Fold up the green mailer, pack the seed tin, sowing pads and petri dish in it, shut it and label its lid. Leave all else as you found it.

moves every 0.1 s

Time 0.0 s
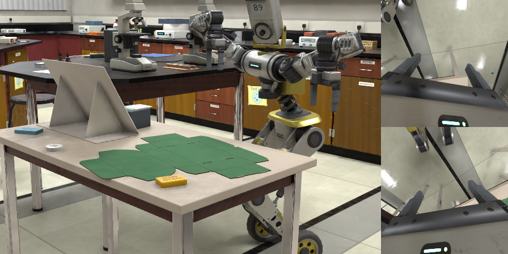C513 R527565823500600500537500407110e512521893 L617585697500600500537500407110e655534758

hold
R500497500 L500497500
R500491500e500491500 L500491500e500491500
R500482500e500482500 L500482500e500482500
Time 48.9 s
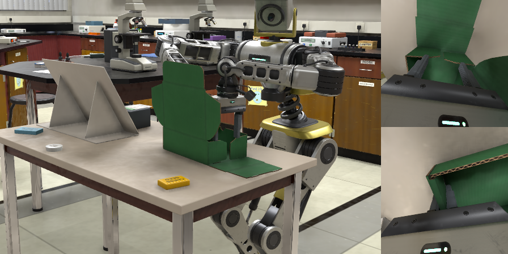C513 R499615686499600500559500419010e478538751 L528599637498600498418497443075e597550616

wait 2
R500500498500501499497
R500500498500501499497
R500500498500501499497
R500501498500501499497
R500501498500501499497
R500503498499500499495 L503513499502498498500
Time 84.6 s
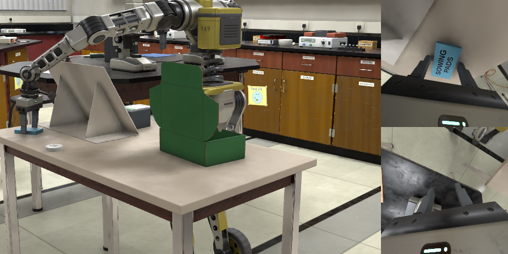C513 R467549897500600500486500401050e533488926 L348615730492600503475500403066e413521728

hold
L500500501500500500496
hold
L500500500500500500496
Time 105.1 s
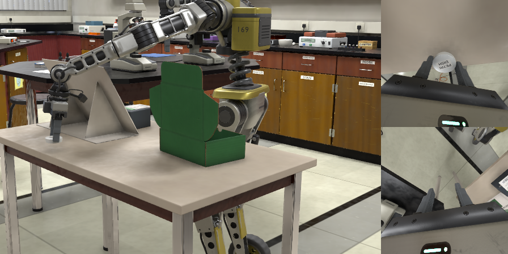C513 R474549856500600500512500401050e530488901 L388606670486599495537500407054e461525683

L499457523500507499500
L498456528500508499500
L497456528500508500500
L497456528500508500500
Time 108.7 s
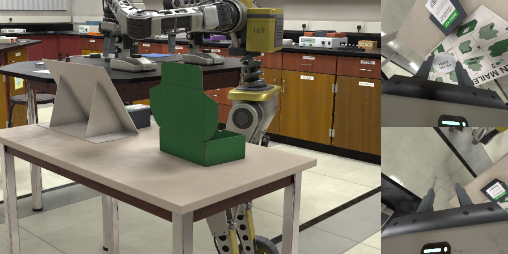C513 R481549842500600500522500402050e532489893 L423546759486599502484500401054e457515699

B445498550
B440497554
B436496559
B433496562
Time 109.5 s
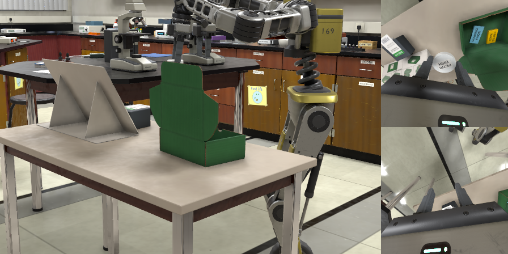C513 R517549798500600500555500417050e546489865 L493546699486599497519500402054e544515656

B438497558
B443497554
B448497548
B455498541
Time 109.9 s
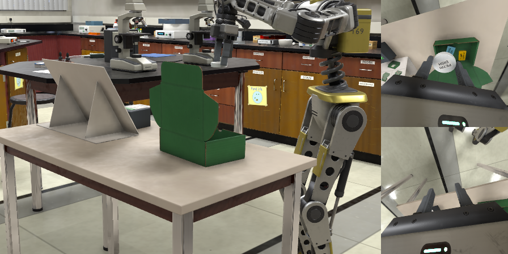C513 R537549784500600500567500426050e556489853 L528546683487599495534500406054e588515647

L499500501 B463499534
B471500527
B480500519
R499500501 L498500501 B489500510
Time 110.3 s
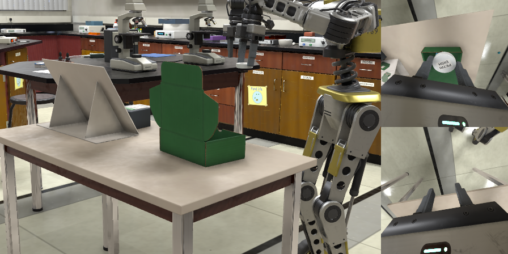C513 R547549778500600500572500431050e562489848 L545546677487599494541500409054e611515646

B500500506
R499501501 B513500514
B528500529
R498501498 B540501544
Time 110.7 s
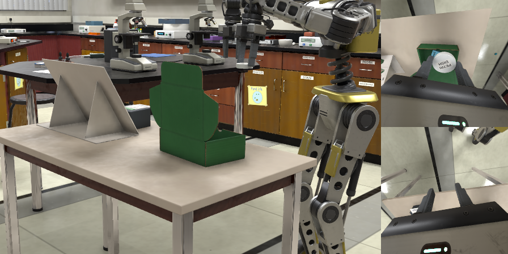C513 R539549770499600500577500436050e553489844 L544546669488599493547500412054e612515643

L499502498 B550503555
B557504563
B561504567
R500500499 B561504568
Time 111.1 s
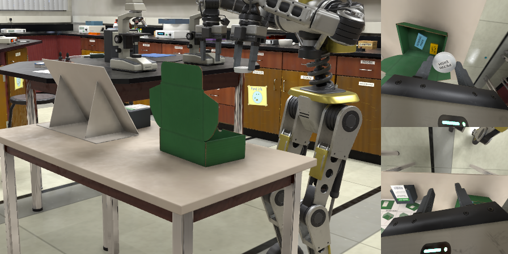C513 R517549741500600500588500452050e518489817 L540546642489599491563500422054e612515631

B557503564
B550503556
B540502545
B528501532
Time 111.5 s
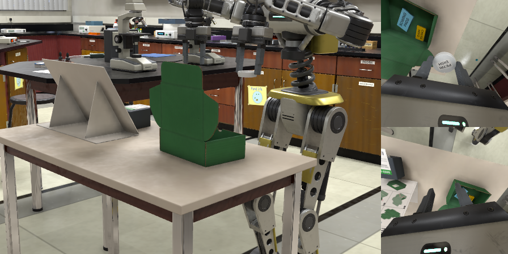C513 R503550714500600500594500466050e490489787 L542547620491599490574500433054e615515620

B514500516
R501499503 L500498503
hold
R500500501 L500499501
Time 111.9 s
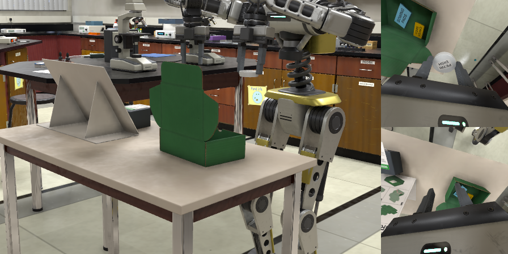C513 R502549712500600500595500467050e486489782 L542546619491599489575500434054e615515618

hold
hold
hold
L499502502
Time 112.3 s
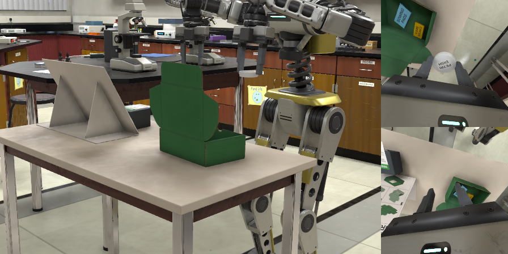C513 R502549712500600500595500467050e486489782 L542546619491599489575500434054e615515618

L494515510500502500500
L489529520500503500500
L487536525500504500500
L487537525500504500500
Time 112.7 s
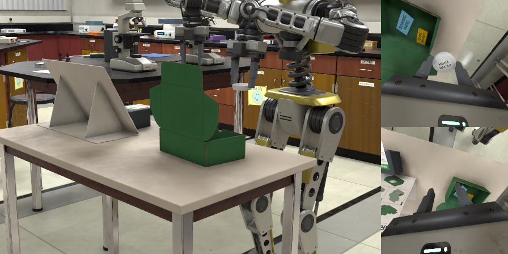C513 R502549712500600500595500467050e486489782 L537559627491599490572499431054e612520619

L487536525500504501500
L487536525500504501500
L487536525500504500500
L487536525500504500500
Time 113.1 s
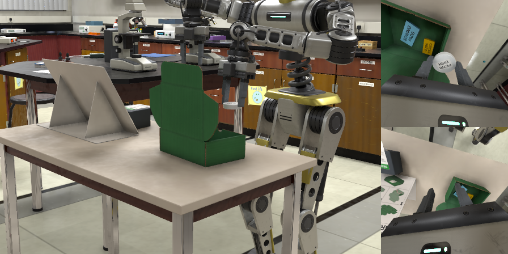C513 R502549712500600500595500467050e486489782 L531574638490599490568500426054e606528622

L487536525500504500500
L487536524500504500500e485514510
L488533523500504500500
L489529520501504501500
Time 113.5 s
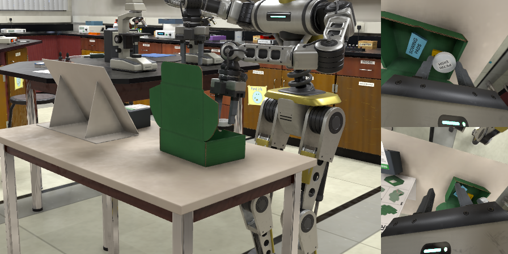C513 R502549712500600500595500467050e486489782 L526589648490599491563499423054e600534627

L493521514
L496512507500501500500
L498505503
L500502501
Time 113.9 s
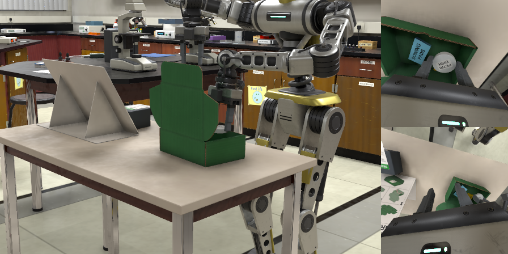C513 R502549712500600500595500467050e486489782 L524594651489599491562500422054e597538629

hold
hold
hold
L500517500
L500533500
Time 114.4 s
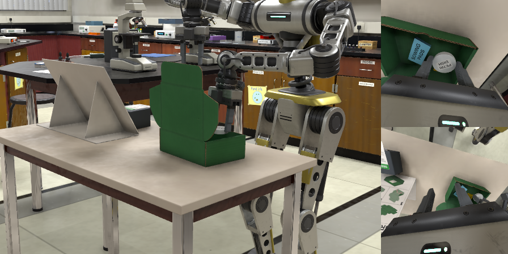C513 R502549712500600500595500467050e486489782 L524597651489599491562500422054e597539629

L500541500
L500538499
L501529500
L500517500
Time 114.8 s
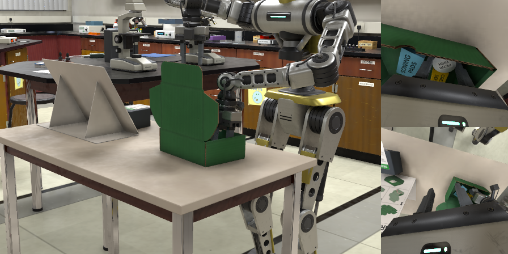C513 R502549712500600500595500467050e486489782 L524613651489599491562500422054e598545633

L500507500
hold
hold
hold
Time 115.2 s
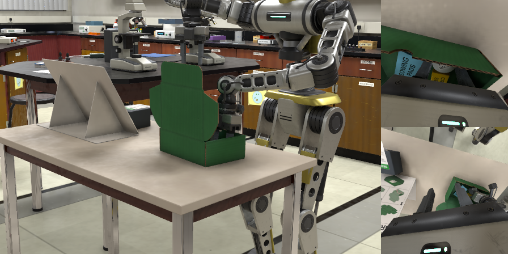C513 R502549712500600500595500467050e486489782 L524614651489599491562500422054e598546634

R491504495496494499500 L501501500500500500511
R483509490492488499500 L500498500
R479511488490486499500 L499480500e500489493
R480510487490486499500 L499460500
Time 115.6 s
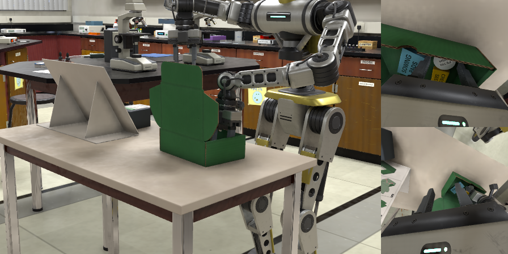C513 R495553707503599489599496484050e485493785 L524608651489599491562500422065e598544632

R480510488491486499500 L500451499
R480510488491486499500 L501453498500501500500
R480510488490486498500 L502465493501506502500
R480510488490485498500 L503478487501512504500
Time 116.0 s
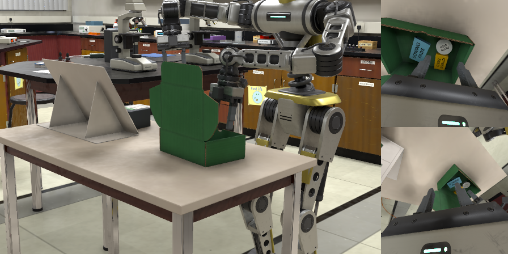C513 R487557703508597478600492503050e484499787 L525592650487599492559501419065e599537628

R480511488490485499500 L504486483501515505500
R481510487490486499500 L504489481501516505500
R480510487490486499500e499510495 L504491480501517506500
R480510487490486499500 L504491480500517506500
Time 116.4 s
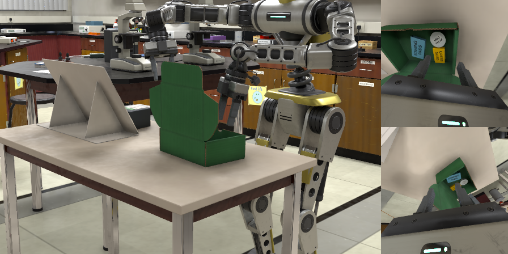C513 R479561697517593466596492526050e484505786 L526587642478597497538506408065e608533623

R481510488491486499500 L505492481500517506500
R481510488490486499500 L505491481501517506496
R480510487490485499500 L504491480501517506500
R480511488491485499500 L504492479501517506500
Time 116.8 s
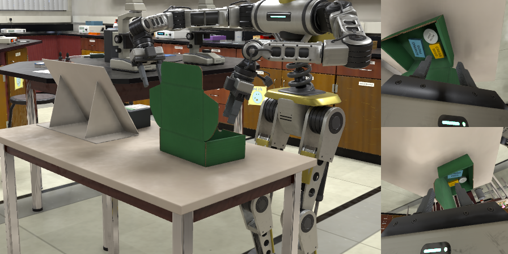C513 R470566692527587458588495546050e484512781 L529583633469595505513509401061e617530621

R481510487491486499500 L503492480501518506496
R483509486491487499500 L503491480501518506500
R493506481494492500500 L502491481500517506496
R503503476 L502491481500517506500
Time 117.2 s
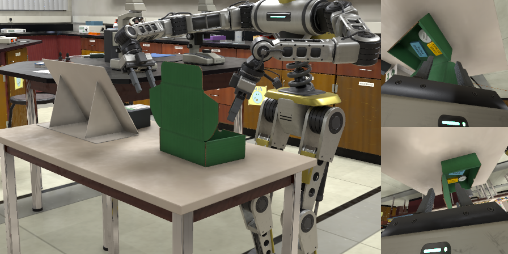C513 R465570684537581454579500562050e485518769 L530579624463591516483510402053e622529620

R506502482 L502491481501518506497e503494498
R503502492500500500500 L501492481501518506500
L499492482500517506500
R500500500 L499492483500517506500
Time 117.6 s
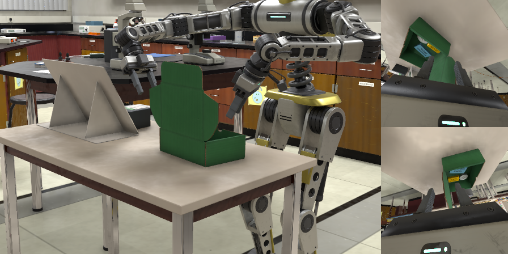C513 R466570680537581454578500562050e486518765 L530575616460588527457508410050e622527620

L498492483501517506500
L497492484501517506500
L497492485500517506500
L497493486500518506500
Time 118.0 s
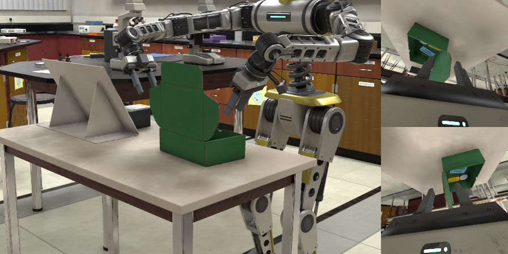C513 R466570680536581454579500562050e486518765 L530571609461584538435504424050e617527620

L496494487500517506500
L494494490501515505500
L489496499500510503500
L485498507500505502500
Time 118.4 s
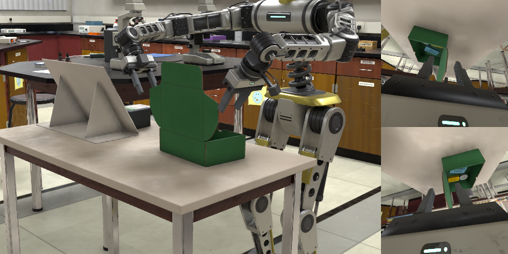C513 R466570680536581454579500562050e486518765 L526569606464581546422500438050e606526621

L487501509
L490502507
L494502504
hold
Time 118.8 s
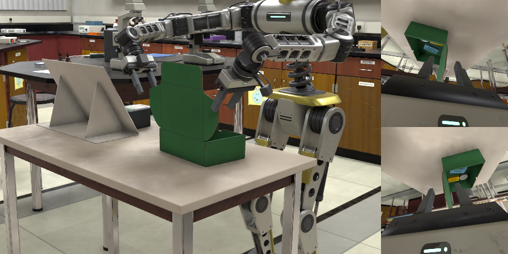C513 R466570680536581454579500562050e486518765 L522570609464581546422500438050e603526623

L500501500
hold
hold
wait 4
R501500501
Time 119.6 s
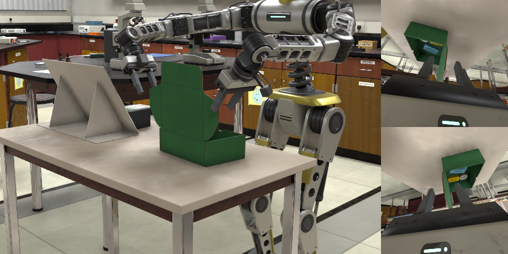C513 R466570680536581454579500562050e486518765 L522570609463581546422500438050e603526623

hold
hold
hold
R502505495500500500474 L497504504500500500474
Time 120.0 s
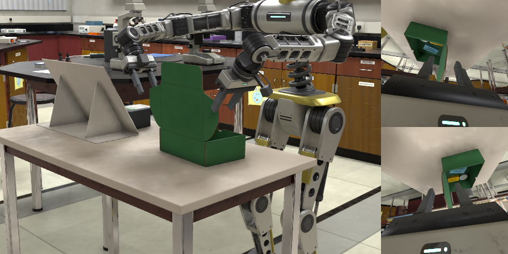C513 R466570680536581454579500562050e486518765 L522570609463581546422500438050e603526623

R505509490 L494509508500500499500
R506511488501499499500 L492512509
R505510489 L493511508501500499500
R504507494 L496507505
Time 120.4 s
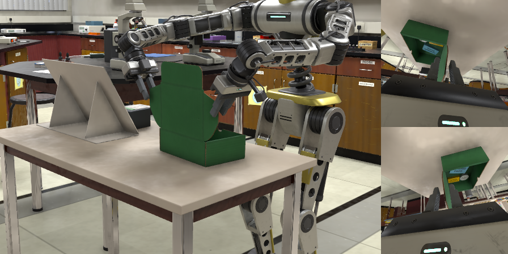C513 R469575676538581455578499563024e488521760 L519575613465581547422502438024e601528624

hold
R500500500
R500499500500500500476 L500499500500499500476
hold
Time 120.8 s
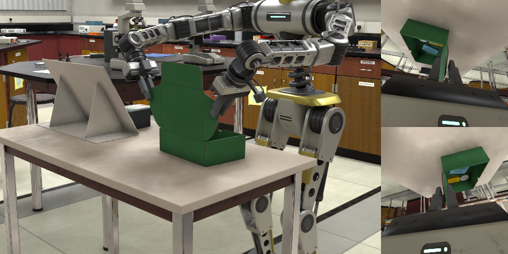C513 R469575676538581455578499563002e488521760 L519575613464581547422502437005e600529624

L500500500500500500500
R499500500
R500500500500501500500e499496501 L501500500500499500500
R503500501500508500500 L502500502500492500500
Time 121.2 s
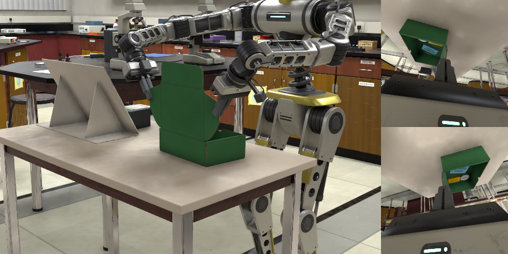C513 R469575675537581454579499561002e488520760 L519575613463581546423502436002e601529624

R506500503500515500500 L505500505499485500500e530504492
R509500504500518500500 L506500508499482500500e535503492
R509499504499519500500 L505500509500482500500e532501494
R509499503499519501500 L504500508500482500500
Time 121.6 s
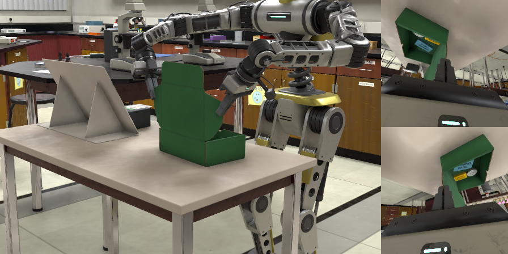C513 R472575677524581447591499541002e485518772 L521575615453581536440501420002e614530621

R509499502499518501500 L504500508500481500500
R510499501499518500500 L505500509499481500500
R510500501499518500500 L504500509499482501500
R510500500499518501500e499486507 L503501509499482501500
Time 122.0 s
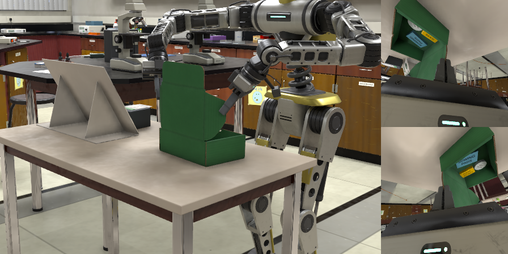C513 R475575679508581441599501514002e484514780 L523575619444580520465499406002e625530620

R510500500499518501500e499484503 L502501509500482501500
R510500500499518501500 L502500510500482501500
R510501499498518501500 L502501510499482501500
R510501498498518501500 L501501510499482502500
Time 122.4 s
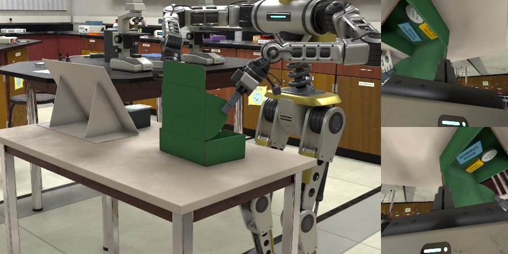C513 R480575679490579440599502487002e484510781 L524575623439579503492498400002e630529620

R510501498498518501500 L501502510499482502500
R509501498497518502500 L501502510499482503500
R509502497497518502500 L500502510499482503500
R509502496497518502500e501511487 L499502509499482504500
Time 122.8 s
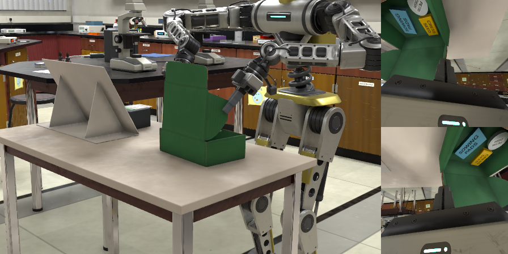C513 R485576679470577443590503457002e484514778 L525576628438576483523497403002e630532621

R509502496496518502500e502511484 L499502509499483504500
R509503497495518502500e503514483 L499503509499483505500
R509503497495518503500 L499503509499483505500
R509504497494517504500 L500504509498483507500e488517508
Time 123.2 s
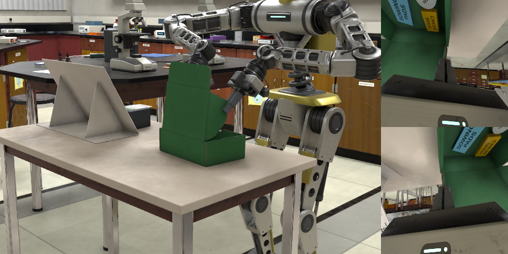C513 R488577678455572448577503437002e485519771 L525577631439572467545497411002e626539624

R509506498493516505500 L500505509497484508500e490517509
R509507499491514506500 L501507509496486510500
R509509500490511508500 L503509509495488511500
R508511502489508510500 L505511508493492513500
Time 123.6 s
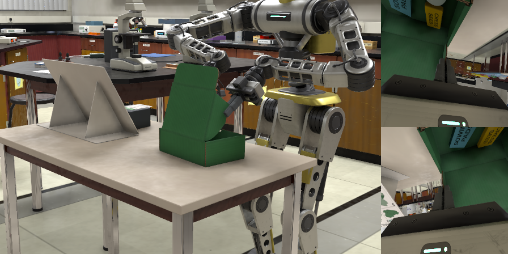C513 R493580677436558450561499421002e489528764 L526580636437558448564501423002e623547628

R508513504489505512500 L506512507491496514500
R507514506489502514500 L506514506489499514500
R506515506490500515500e509520497 L507515505488500514500
R505516506490499515500e510519496 L507515504488501513500
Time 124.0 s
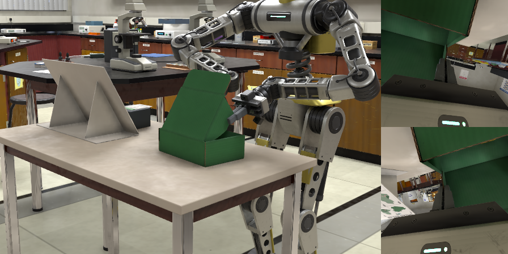C513 R496586680425534443560498420002e493538762 L529586638428534440565502424002e629555634

R504515505491498514500e510518496 L506515503489502512500
R503510503495499509500 L504509502493501507500
hold
L500500500
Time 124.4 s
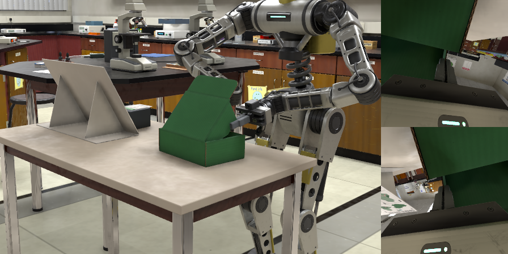C513 R497589681423522440562499421002e496543761 L530589639425522438564501423002e632558637

R500501500500500500500 L499500500500500500500
hold
hold
L500500500500500499516
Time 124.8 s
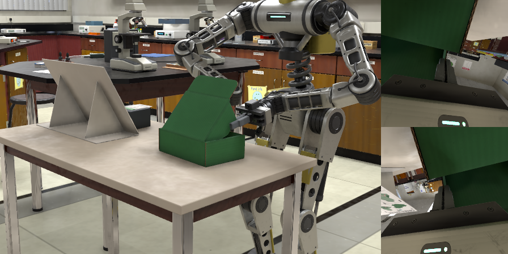C513 R497589681423522440562499421002e496543761 L530589639424522438564501423002e632558637

hold
hold
hold
L502500501
L512499509e506498499
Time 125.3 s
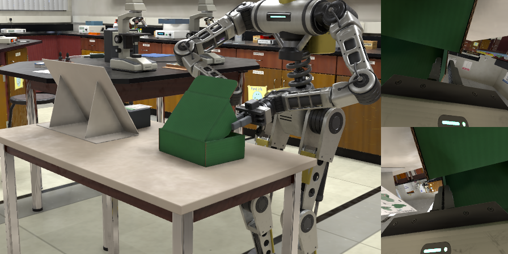C513 R497589681423522440562499421002e496543761 L530589639425523438563501423018e632558637

L522499516499501499500e512496499
L521497512497506495500
L515495503496511491500
L510492496496513489500
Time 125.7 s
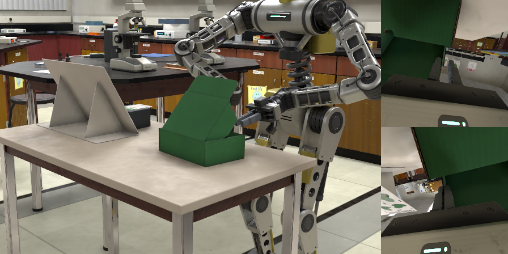C513 R497589681423522440562499421002e496543761 L538588644421526444557494418018e638553634

L508490495496513488500
L506488494496513488500
L504487491496513488500
L502484488496513488500
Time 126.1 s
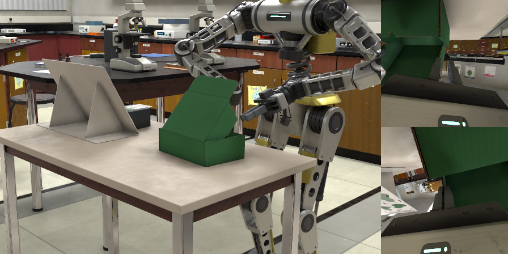C513 R497589681423522440562499421002e496543761 L541583641417538458537480409018e645540628

L501481486496514489500
L498479484496514489500
L495477482495513488540
L490474482495513488540
